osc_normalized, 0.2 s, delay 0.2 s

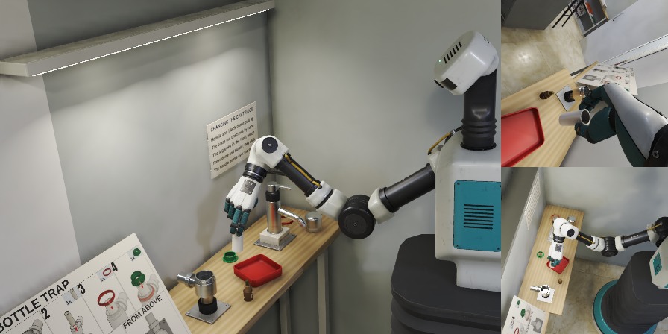R 604 -101 983, 34 7 -94, -8 100 4, 24, tips 15 27 124, 23 66 125, 6 67 125, -10 42 56, -22 42 51. Base. Camera 23 1211 1743, 35 -86 -38, -93 -35 -7

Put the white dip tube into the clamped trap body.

[0.074, 0.280, 0.034, -0.038, 0.044, 0.113, 0.80, 0.000, 0.000, 0.000, 0.000, 0.000, 0.000, 0.000, 0.000, 0.000, 0.000, 0.000, 0.000, 0.000, 0.000, 0.000, 0.000, 0.000, 0.000]
